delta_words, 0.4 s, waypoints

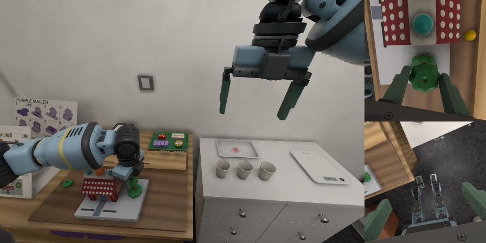R 149 138 258, 0 100 0, 98 0 -21, 110. L -195 467 314, -17 98 5, 31 0 95, 45. Base. Camera 579, 0 54 84, 100 0 0

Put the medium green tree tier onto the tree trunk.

R right 0 L down 9 near 1 cw 1 tipleft 1 close 6 B500500500
